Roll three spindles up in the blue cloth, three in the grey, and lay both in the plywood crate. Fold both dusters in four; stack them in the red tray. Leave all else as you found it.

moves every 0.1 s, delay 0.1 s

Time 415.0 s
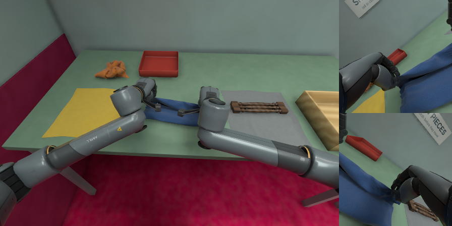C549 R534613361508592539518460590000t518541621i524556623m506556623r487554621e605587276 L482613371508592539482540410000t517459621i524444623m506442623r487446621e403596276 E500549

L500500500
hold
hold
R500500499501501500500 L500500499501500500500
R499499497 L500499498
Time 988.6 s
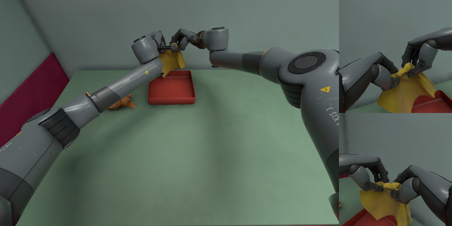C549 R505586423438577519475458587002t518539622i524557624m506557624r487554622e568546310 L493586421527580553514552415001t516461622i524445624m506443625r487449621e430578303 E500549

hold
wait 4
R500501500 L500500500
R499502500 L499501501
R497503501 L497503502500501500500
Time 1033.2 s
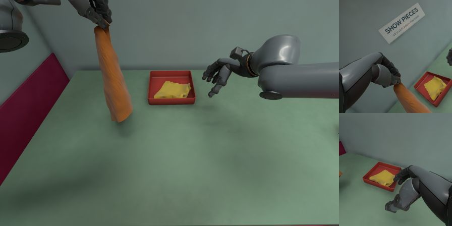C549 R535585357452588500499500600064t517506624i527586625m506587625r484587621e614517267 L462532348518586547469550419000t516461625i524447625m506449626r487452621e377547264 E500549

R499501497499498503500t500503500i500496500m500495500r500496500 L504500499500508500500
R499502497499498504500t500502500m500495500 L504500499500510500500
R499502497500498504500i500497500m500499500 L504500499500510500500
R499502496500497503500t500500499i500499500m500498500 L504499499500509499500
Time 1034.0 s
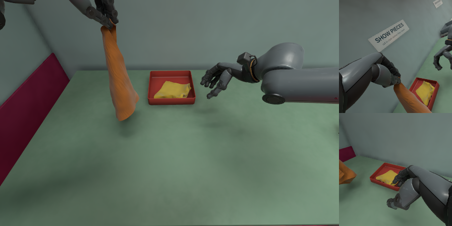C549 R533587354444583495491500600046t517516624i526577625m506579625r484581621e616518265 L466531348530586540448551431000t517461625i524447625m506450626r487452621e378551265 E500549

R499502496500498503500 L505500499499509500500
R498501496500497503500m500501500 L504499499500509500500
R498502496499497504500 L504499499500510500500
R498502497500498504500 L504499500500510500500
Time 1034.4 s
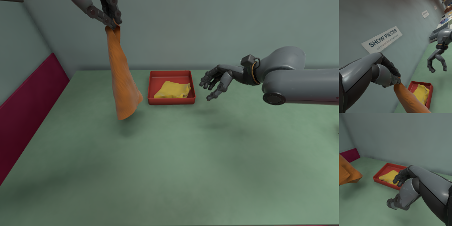C549 R532587352440580492487500599050t517514624i527580625m506580625r484581621e616519265 L468531347536586535438550439000t517461625i524448625m506450626r487452621e379554268 E500549

R499502497500498503500 L504499500500510500500
R499502496499498503500e502504499 L504500499500510500500
R498502496500497503500e502506500 L504499499500510500500
R498503496500497503500e502505500 L504499499500510500500
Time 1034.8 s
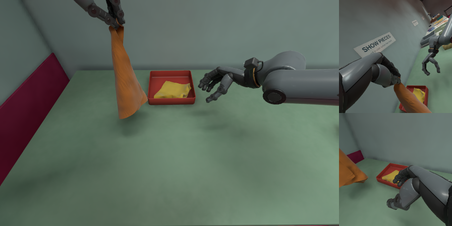C549 R532588351437577490484500599050t517514624i527580625m506580625r484581621e617520264 L470531347541586529430550449000t517461625i524448625m506450626r487452621e381556272 E500549

R498502498499498503500 L504500499499509500500
R498502498499498503500 L504499499500509500500
R497502498499498503500 L504499499500510500500
R497501498499498503500 L504499498500510500500
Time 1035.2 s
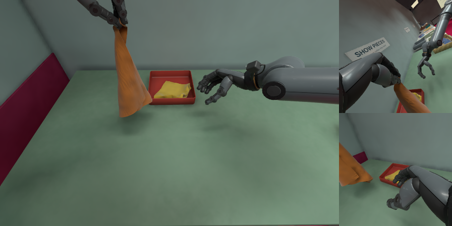C549 R531589349434574487481500598050t517514624i527580625m506580625r484581621e617522265 L472531346544587523423550460000t517461625i524448625m506450626r487452621e384558276 E500549

R497501498499498502500 L504500498500510500500
R497502498500498502500 L504500499500510500500
R497502498500498503500 L504499499500510500500
R497501498499498503500 L504499499500509500500
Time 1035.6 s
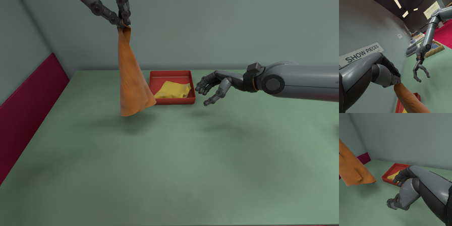C549 R529590349431571484478500597050t517514624i527580625m506580625r484581621e618524266 L474531345547587516418550472000t517461625i524448625m506450626r487452621e388560281 E500549

R497501498499498502500 L504500499500509500500
R496501498499498502500 L504499498500510500500
R497502498499498503500 L504499499500510500500
R497502498499498503500 L504499499500510500500
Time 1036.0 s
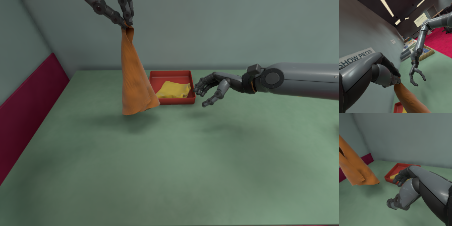C549 R528590348429568481475501597050t517514624i527580625m506580625r484581621e618526267 L476530344549587509415550485000t516461625i524448625m506450626r487452621e391561286 E500549

R497501498500498502500 L504500499500510500500
R497501498500498502500 L504500499500509500500
R497502498499498503500 L504499499500509500500
R497502498499498503500 L504499498500510500500
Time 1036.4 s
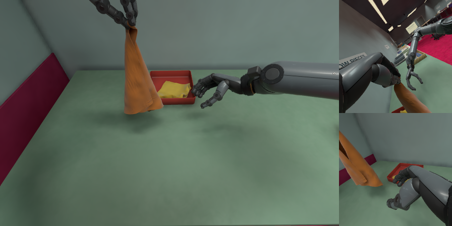C549 R526591347427565478472500596050t517513624i527580625m506580625r484581621e619528267 L478530344550587502413550497000t516461625i524448625m506450626r487452621e396561290 E500549

R497502498499498502500 L505500499500510500500
R497501498499498502500 L505499499500510500500
R496501499499498503500 L504499499500510500500
R497502499499498503500 L504499499500509500500
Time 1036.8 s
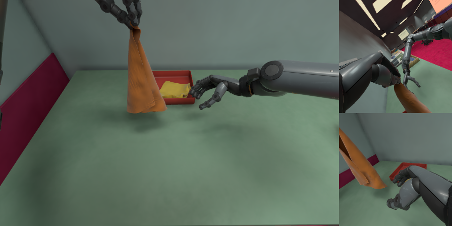C549 R525592346426562475469500595050t517513624i527580625m506580625r484581621e619531268 L480530343550587494414550511000t516461625i524448625m506450626r487452621e401560295 E500549

R497502498500498502500 L504500499500509500500
R497501498500498502500 L505500498500510500500
R497501498499498502500 L504499499500509500500
R498502499499499502500 L503499499500507500500e506493505
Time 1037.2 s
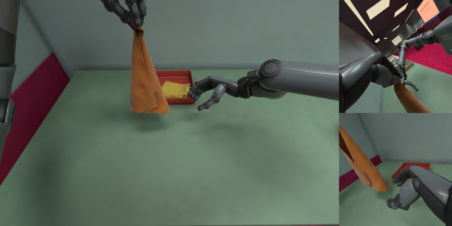C549 R523592345424559472466500594050t517514624i527580625m506580625r484581621e619534269 L482530342548587487416550523000t516461625i524448625m506450626r487452621e406559299 E500549

R498501499e502507499 L502500499500505500500
R499500499500499501500 L501500499500503500500
hold
hold
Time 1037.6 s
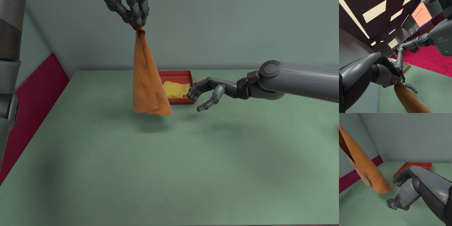C549 R523593345424558471464500593050t517513624i527580625m506580625r484581621e619536270 L483530342547587484418550528000t517461625i524448625m506450626r487452621e408557300 E500549

hold
hold
hold
R500500499
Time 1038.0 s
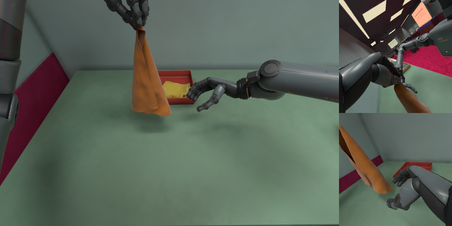C549 R523593345424558471464500593050t517513624i527580625m506580625r484581621e619537270 L483530342547587484418550528000t517461625i524448625m506450626r487452621e409557300 E500549

R499500499
hold
hold
hold
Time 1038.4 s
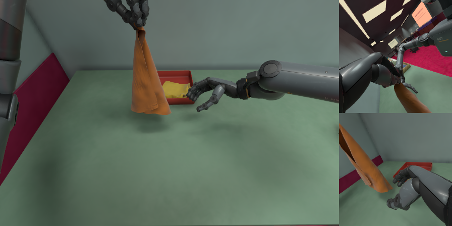C549 R523593345424558471464500593050t517513624i527580625m506580625r484581621e619536270 L483530342547587484418550528000t517461625i524448625m506450626r487452621e408557300 E500549

hold
hold
hold
hold
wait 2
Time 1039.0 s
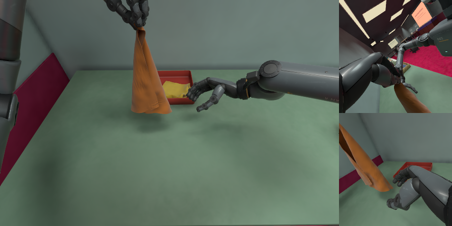C549 R522593345424558471464500593050t517513624i527580625m506580625r484581621e619536270 L483530342547587484418550528000t517461625i524448625m506450626r487452621e408557300 E500549

hold
hold
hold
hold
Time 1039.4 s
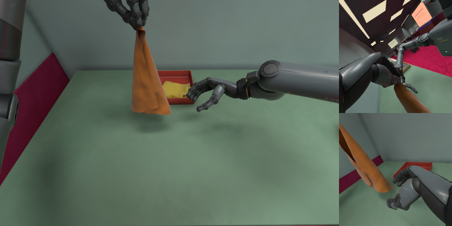C549 R522593345424558471464500593050t517513624i527580625m506580625r484581621e619536270 L483530342547587484418550528000t517461625i524448625m506450626r487452621e408557300 E500549

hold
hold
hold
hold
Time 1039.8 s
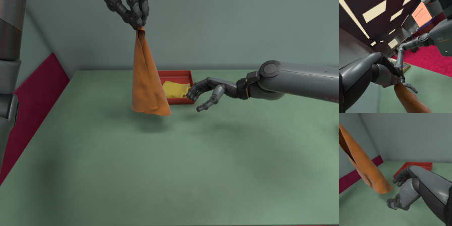C549 R522593345424558471464500593050t517513624i527580625m506580625r484581621e619536270 L483530342547587484418550528000t517461625i524448625m506450626r487452621e408557300 E500549

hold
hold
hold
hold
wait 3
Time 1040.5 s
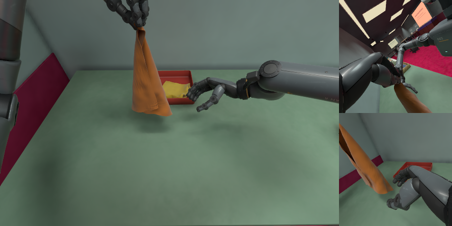C549 R522593345424558471464500593050t517513624i527580625m506580625r484581621e619536270 L483530342547587484418550528000t517461625i524448625m506450626r487452621e408557300 E500549

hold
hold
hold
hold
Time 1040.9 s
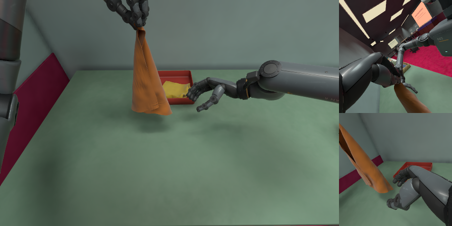C549 R522593345424558471464500593050t517513624i527580625m506580625r484581621e619536270 L483530342547587484418550528000t517461625i524448625m506450626r487452621e408557300 E500549

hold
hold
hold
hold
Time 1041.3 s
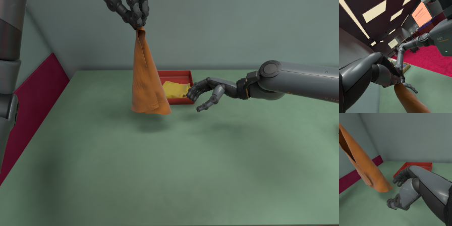C549 R522593345424558471464500593050t517513624i527580625m506580625r484581621e619536270 L483530342547587484418550528000t517461625i524448625m506450626r487452621e408557300 E500549

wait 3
Re502507498
Re504515496
Re505516494
Re504518496
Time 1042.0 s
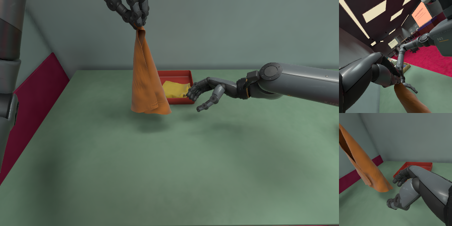C549 R523593344424558471464500593050t517513624i527580625m506580625r484581621e620539269 L483530342547587484418550528000t517461625i524448625m506450626r487452621e409557301 E500549

Re504518495
Re503518496
Re503520495
Re502521494 L500499500
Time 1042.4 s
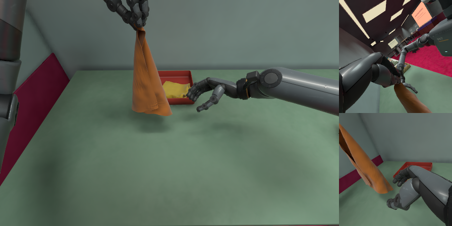C549 R523593345424558471464500593050t517513624i527580625m506580625r484581621e622547267 L483530342547587484418550528000t517461625i524448625m506450626r487452621e408557300 E500549

Re501525495
Re500527495
Re499527495
Re498530494
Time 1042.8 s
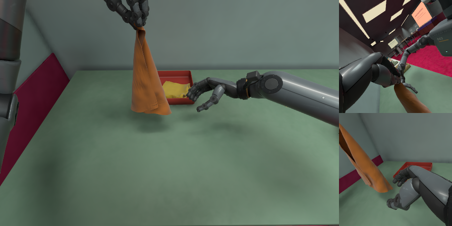C549 R523593345424558471464500593050t517513624i527580625m506580625r484581621e622558265 L483530342547587484418550528000t517461625i524448625m506450626r487452621e408557301 E500549

Re496532494
Re493534495
Re490537495
Re487538495
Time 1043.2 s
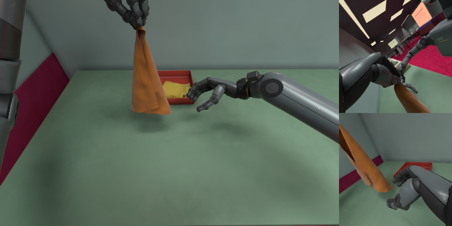C549 R523593345424558471464500593050t517513624i527580625m506580625r484581621e621571262 L483530342547587484418550528000t517461625i524448625m506450626r487452621e408557301 E500549

Re484539496
Re480539496
R499499500e476539497
Re473537498
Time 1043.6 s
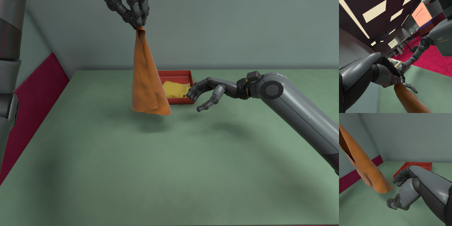C549 R523593345424558471465500594050t517513624i527580625m506580625r484581621e614588260 L483530342547587484418550528000t517461625i524448625m506450626r487452621e408557300 E500549

Re470536499
Re466534499
Re463531500
R500500500e461527501
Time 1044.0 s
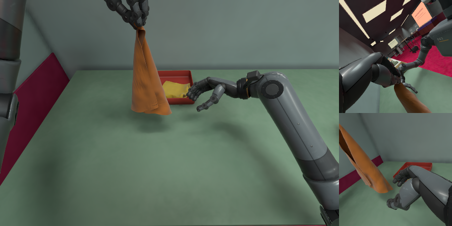C549 R523593345424558471465500594050t517513624i527580625m506580625r484581621e600604260 L483530342547587484418550528000t517461625i524448625m506450626r487452621e409557300 E500549

R499500499500500500500t500504500i500497500m500496500r500496500e463522501
R497499497500502500500t500503500i500499500m500499500r500495500e477514498
R494498494500504500500t500507500i500496500m500498500
R490497490500508500500t500499500i500499500
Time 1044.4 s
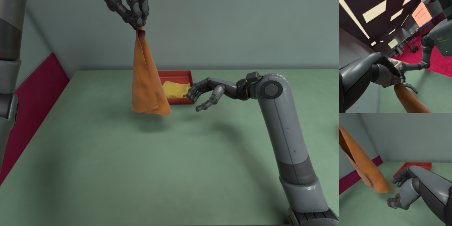C549 R522593344423557473467500594046t517516624i526578625m506578625r485577621e586613259 L483530342547587484418550528000t517461625i524448625m506450626r487452621e409557300 E500549

R486497485500511500500t500504500i500497500m500497500
R482496481500514500500t500501500
R480495480500515500500t500504500i500497500m500499500
R479495481500514500500t500499500i500499500m500499500
